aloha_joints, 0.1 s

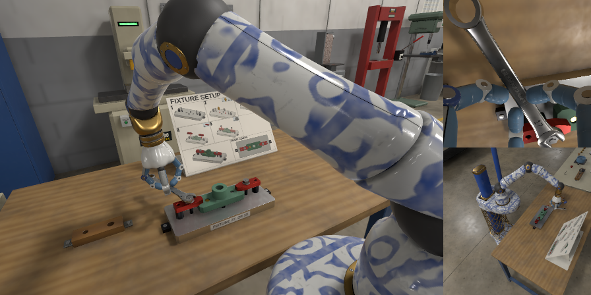R joints -45 54 -36 76 26 62 135, 569 208 70, -1 -11 -99, -61 -79 9, 21, tips 0 -19 132, 16 11 133, -16 7 132. Torso joints 581. Base. Camera -13 304 449, 82 -39 -41, -44 -90 -4
[-0.794, 0.944, -0.628, 1.331, 0.462, 1.075, 2.360, 0.15, 0.000, -0.019, 0.132, 0.016, 0.011, 0.133, -0.016, 0.007, 0.132, 0.581, 0.000, 0.000, 0.000]

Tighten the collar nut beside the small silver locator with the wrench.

[-0.788, 0.958, -0.620, 1.294, 0.455, 1.089, 2.343, 0.04, 0.000, -0.017, 0.131, 0.005, 0.003, 0.125, -0.010, 0.010, 0.130, 0.581, 0.000, 0.000, 0.000]
